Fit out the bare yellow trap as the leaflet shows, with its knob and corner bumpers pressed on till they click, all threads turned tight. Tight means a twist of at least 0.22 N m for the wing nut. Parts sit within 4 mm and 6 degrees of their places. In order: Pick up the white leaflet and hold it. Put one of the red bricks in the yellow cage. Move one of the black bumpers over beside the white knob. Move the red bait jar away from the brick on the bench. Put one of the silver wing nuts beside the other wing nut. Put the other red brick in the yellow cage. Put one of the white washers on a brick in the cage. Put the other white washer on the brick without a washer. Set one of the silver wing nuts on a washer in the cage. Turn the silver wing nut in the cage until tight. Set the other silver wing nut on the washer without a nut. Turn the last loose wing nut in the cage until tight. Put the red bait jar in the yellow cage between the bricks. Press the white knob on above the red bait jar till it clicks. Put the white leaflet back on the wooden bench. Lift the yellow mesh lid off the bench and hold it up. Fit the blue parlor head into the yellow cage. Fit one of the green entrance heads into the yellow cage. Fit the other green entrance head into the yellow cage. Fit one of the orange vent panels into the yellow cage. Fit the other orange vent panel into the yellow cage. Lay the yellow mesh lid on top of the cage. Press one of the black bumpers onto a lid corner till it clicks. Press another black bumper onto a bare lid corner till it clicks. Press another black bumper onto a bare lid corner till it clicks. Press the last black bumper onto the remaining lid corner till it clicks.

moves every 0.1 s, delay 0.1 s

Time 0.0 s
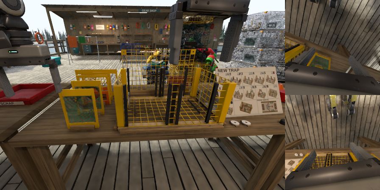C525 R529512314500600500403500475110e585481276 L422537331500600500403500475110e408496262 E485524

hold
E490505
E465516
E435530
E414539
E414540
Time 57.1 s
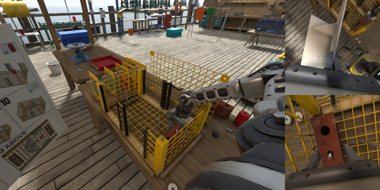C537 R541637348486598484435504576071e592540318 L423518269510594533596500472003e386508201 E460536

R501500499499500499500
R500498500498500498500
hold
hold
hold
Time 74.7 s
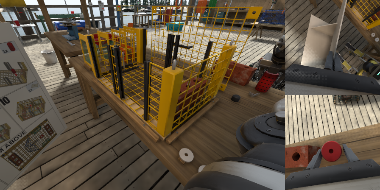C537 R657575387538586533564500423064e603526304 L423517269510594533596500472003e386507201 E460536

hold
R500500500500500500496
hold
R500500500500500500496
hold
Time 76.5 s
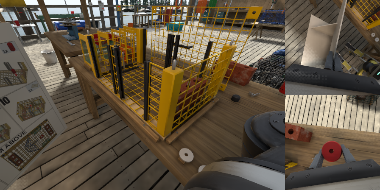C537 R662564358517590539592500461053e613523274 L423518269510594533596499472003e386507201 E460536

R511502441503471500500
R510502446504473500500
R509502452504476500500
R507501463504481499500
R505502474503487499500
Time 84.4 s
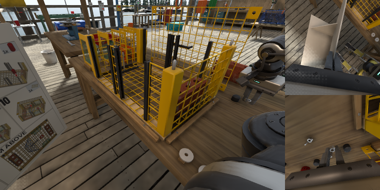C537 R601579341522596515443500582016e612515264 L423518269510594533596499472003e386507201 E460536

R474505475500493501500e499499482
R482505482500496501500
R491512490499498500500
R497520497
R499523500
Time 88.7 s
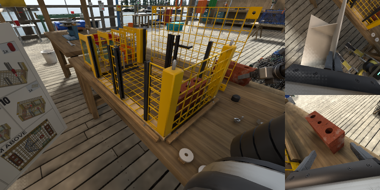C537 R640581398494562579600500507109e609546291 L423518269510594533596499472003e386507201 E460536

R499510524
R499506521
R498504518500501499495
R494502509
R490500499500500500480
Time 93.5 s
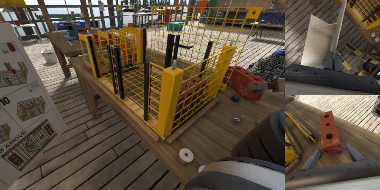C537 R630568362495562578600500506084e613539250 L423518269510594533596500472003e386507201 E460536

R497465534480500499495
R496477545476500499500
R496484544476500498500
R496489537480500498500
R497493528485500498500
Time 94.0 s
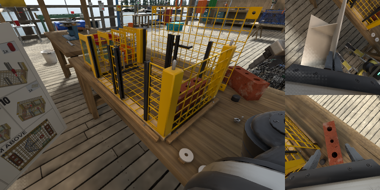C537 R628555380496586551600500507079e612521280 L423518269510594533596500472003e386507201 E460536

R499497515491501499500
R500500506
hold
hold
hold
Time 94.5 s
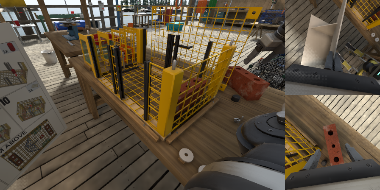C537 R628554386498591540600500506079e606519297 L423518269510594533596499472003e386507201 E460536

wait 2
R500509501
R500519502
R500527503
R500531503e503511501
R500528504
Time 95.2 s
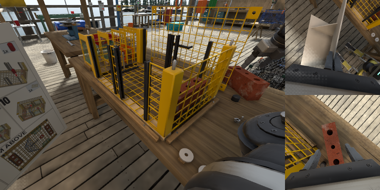C537 R628561387498591541600500506079e607521296 L423518269510594533596499472003e386507201 E460536

R500523505
R500518504
R500515504
R500509502
hold
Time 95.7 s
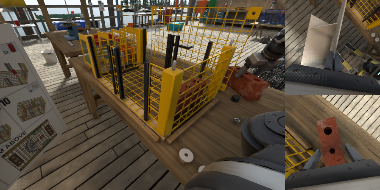C537 R628574389498591541600500506079e606525298 L423518269510594533596500472003e386508201 E460536

hold
R501499500500499500460
R501500500500499500460
R500500500500500501460
R500500500500500500490
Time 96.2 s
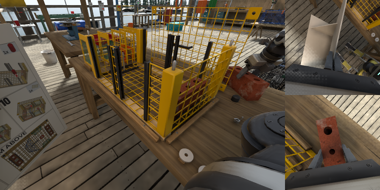C537 R628574389497591541600500507057e606526298 L423518269510594533596499472003e386508201 E460536

R500500500500500500490
R500500500500500501490
hold
hold
hold
hold
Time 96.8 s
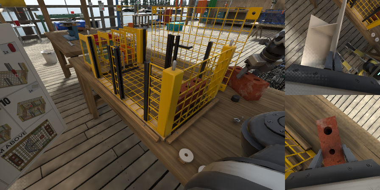C537 R628574389497591541600500507058e606526298 L423518269510594533596499472003e386508201 E460536

R500490500
R500478500
R500466500
R500459499
R500450498
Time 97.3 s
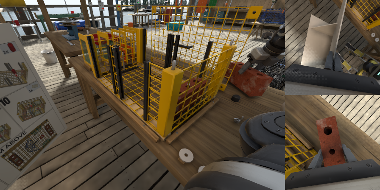C537 R628565389497592539600500507058e605524300 L423518269510594532596500472003e386507201 E460536

R500445498
R499447499
R500454499
R500460500
R499465499
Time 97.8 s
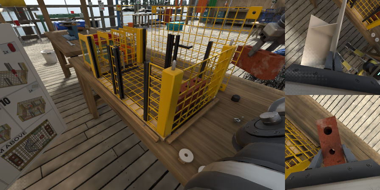C537 R628545388497592539600501507058e601519305 L423518269510594532596500472003e386507201 E460536

R498474499
hold
R499491499
hold
hold
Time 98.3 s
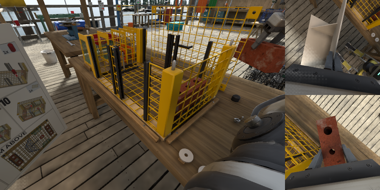C537 R628539389497592540600501507058e598514307 L423518269510594532596500472003e386508201 E460536

R499491497 L499498499
R499488497e501496499 L499495499e500496500
R499484498e501491499 L499491498e500491500
R500479498e500485499 L499486498e500486499
R499476498e500481499 L499482498e500482499
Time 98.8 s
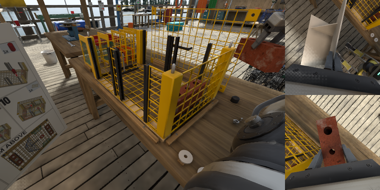C537 R628538389497592540600500507058e598515307 L423518269510594532596500472003e386508201 E460536

R499472498e500477498 L499478498e500479500
R499469498e499473499 L499475498e501476500
R500465497e497470500 L499472499e502474501
R500466497e497472500 L499473499e501475501
R500468497e499473499 L499475498e501477500
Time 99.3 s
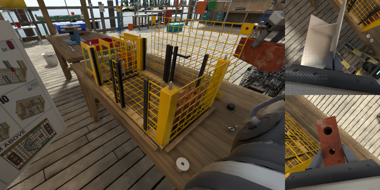C537 R628537389497592540600501507058e597513308 L424516269510594532596500472003e386507201 E460536

R499469498e499474499 L499476498e500477500
R499470498e499475499 L498477498e500477500
R499470498e500476498 L498477498e500477500
R499471497e500476498 L499477498e500477500
R499470497e500475498 L499477499e501477500
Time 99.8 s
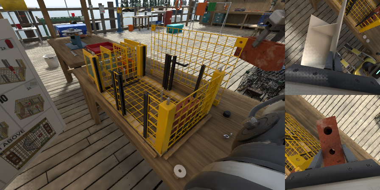C537 R628537389497592540600500507058e597514308 L423516269510594532596500472003e386508201 E460536

R499470497e500475499 L499477499e501477500
R500471498e501476498 L499478498e500478500
R500470497e500475499 L499477498e500477500
R499470497e500475499 L499476498e500477500
R499470497e500475498 L498477498e500477500
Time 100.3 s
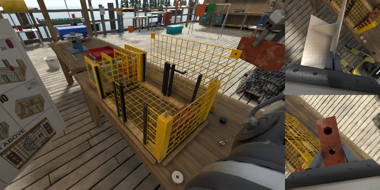C537 R628537389497592540600500507058e596513308 L423516269510594532596500472003e386507201 E460536

R499471498e501476498 L498478498e500478499
R499470498e500475498 L499477498e500477499
R499470497e500475499 L499476498e501477500
R499470497e500476498 L499477498e501477500
R499471497e500476498 L499477498e500477500
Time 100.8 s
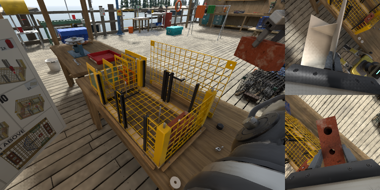C537 R628537389497592540600500507058e597513308 L423516269510594532596500472003e386507201 E460536

R499470497e500475498 L499477498e500477500
R499470497e500475499 L498476498e500477500
R499471497e501476498 L498478498e500478499
R499475497e503479496 L499482498e499479498
R499480497e503484496 L499487498e499484498
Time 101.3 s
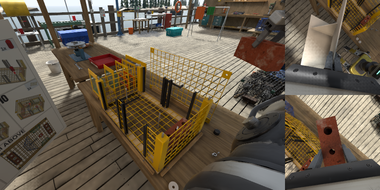C537 R628538389497592540600500507058e597514307 L423517269510594533596500472003e386507201 E460536

R499485497e503494497 L499491498e501492499
Re501499498 Le501497500
R498492498501500500500
hold
hold
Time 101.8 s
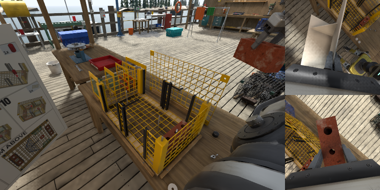C537 R628539389497591540600500507058e598515307 L423518269510594532596500472003e386508201 E460536

hold
hold
B505500500
B515500500
L497499499 B528500500
B540500499
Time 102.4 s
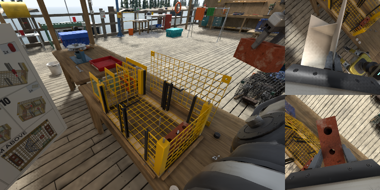C536 R628538389497591541600500507058e598515307 L423518269509594533596500472003e386508200 E460536

B550500499
B557500499
B562500499
B564500499
B564500499
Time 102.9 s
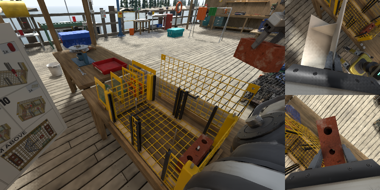C537 R628538389497591540600500507058e598515307 L423518269510594532596500472003e386508201 E460536

B561500499
B556500499
B548500499
B539500499
B528500499
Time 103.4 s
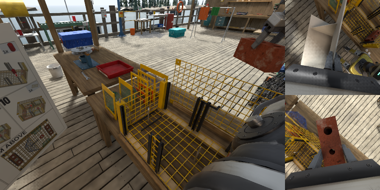C537 R628538389497591540600500507058e598515307 L423518269510594532596499472003e386507200 E460536

B515500500
hold
hold
hold
hold
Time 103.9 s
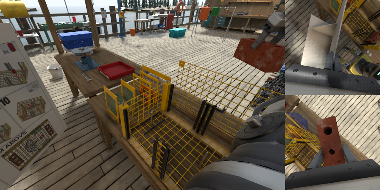C537 R628538389497591540600500507058e597515308 L423518269510594533596500472003e386508201 E460536

hold
hold
hold
R490493493500496500500
R479494490500491499500
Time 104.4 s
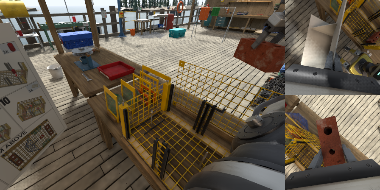C537 R628538389497591540600500508058e598515307 L423518269510594532596500472003e386508201 E460536

R468494487500486499500e514509483
R463494484500483499500e513505480
R460495482500482499500e512505480
R460496483500482499500e509504484
R460496483499481499500e506502488
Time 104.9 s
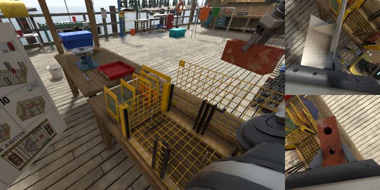C537 R610539383488592537594498535058e604519299 L423517269510594532596500472003e386507201 E460536

R460495483499481499500e504501491
R460495483500482499500
R461497484500482499500
R462501485500481500500
R463506486500481500500
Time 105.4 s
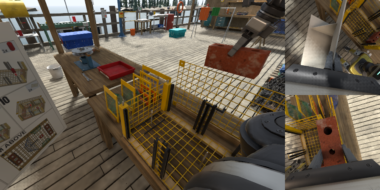C537 R589541375479593529576497565058e607520294 L423517269510594532596500472003e386507201 E460536

R465511486500482499500
R467514487501482499500
R468515488501482500500
R469515490500482500500
R470514492500482500500
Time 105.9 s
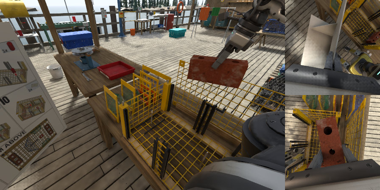C537 R571551369471594520549496587058e608522292 L423517269510594532596500472003e386507201 E460536

R471514495500482500500
R473513497501482500500
R473514498501482500500
R473513500501482501500
R472513501500482501500
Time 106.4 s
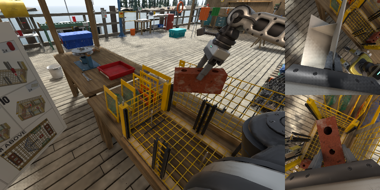C537 R555562367466594510516496599058e606525298 L423517269510594532596500472003e386507201 E460536

R473514504501482501500
R473515505501483501500
R472517506501483501500
R470520507501482502500
R470523508501482502500
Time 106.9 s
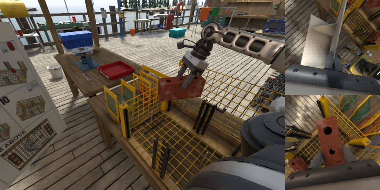C537 R540574370463593498482495598058e600530309 L423517269510594532596500472003e386507201 E460536

R470525509501483502500
R469525509501483502500
R469525508501482502500e473514524
R470524508501482502500
R472522508501484502500
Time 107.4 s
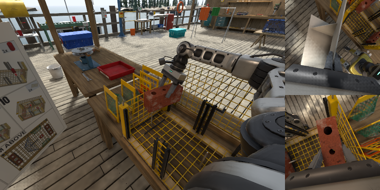C537 R523592376463592486450493586058e587539323 L423518269510594532596499472003e386507201 E460536

R477517505501487502500
R484510504501491501500
R493501502500496501500
hold
hold
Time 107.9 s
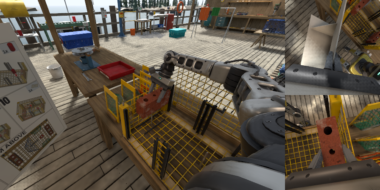C537 R514601378464591480436492576058e575546330 L423518269510594532596499472003e386507201 E460536

hold
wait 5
R501493498
hold
R500493498
hold
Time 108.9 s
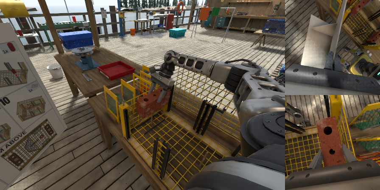C537 R514601378464591480436491576058e575545330 L423518269510594532596499472003e386507201 E460536

hold
R500501500
R499509500
R499514500500499500500
R500512500
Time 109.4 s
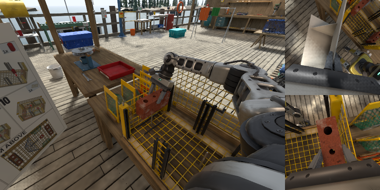C537 R513605378464591480436492576058e574547330 L423518269510594532596499472003e386507201 E460536

R501514499
R500518499
R500522500
R501522501
R501520500
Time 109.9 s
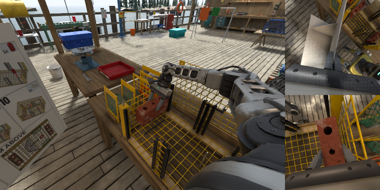C537 R513618378464591480435492576058e571552330 L423518269510594532596499472003e386507201 E460536

R500518500
R500516500499500500500
R500514501
R501508500498500498500
R501501499497500497500
